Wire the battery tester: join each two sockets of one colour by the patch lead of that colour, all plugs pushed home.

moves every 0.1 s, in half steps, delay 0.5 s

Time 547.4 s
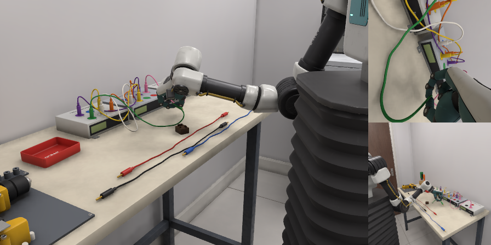C520 R491589540530582549414501551000t517539606i523549607m506545563r490543556l478542551e573567490

R500514494
R499510496
R501508496
hold
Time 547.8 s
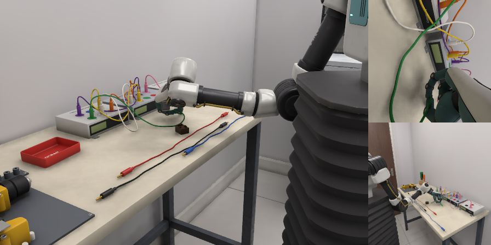C520 R490594538534579552416500554000t517539606i523549607m506545563r490543556l478542551e571567486

R501500498t502505498i498496498
hold
Rt502506498i499495497
Rt502504498i499496497
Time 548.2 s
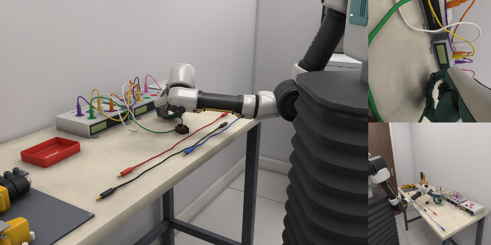C520 R490597537534578552416500555000t517539606i523549607m506545563r490543556l478542551e571567484

Rm500500501r500500501l501500501
Rt501503499i498497498
Rt502502500i500497499m500500502
Rr500499501l500499501
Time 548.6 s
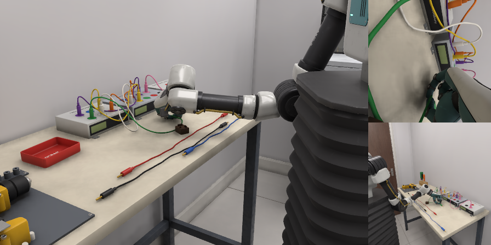C520 R490597537534578552416500555000t516539606i521550608m506545563r490543556l478542551e571567484

Rm500500502r500499502l500499502
Ri501497498
Rt502500500i500501499m500500502r500500502
Rt502495501i499509500m500499505r500499504l500500502
